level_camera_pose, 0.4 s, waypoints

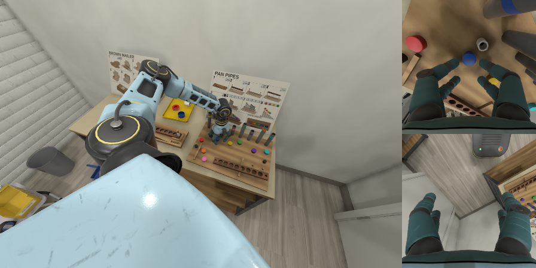R 408 256 -91, 0 100 0, -61 0 79, 112, tips 19 -66 131, 19 66 131, -19 66 131, -19 -66 131. L 102 624 436, 2 100 -7, 93 0 36, 33, tips 19 25 131, 19 -25 131, -19 -25 131, -19 25 131. Base. Head 52 53. Camera 663, 0 80 61, 100 0 0
R602564227500600500439500579112t500500500i500500500m500500500r500500500 L525656359502600493593500536033t500500500i500500500m500500500r500500500 B500500500 E500500

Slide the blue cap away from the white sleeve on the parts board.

L525659359503600494593500536033t500499500i500501500 B500500499 E499500
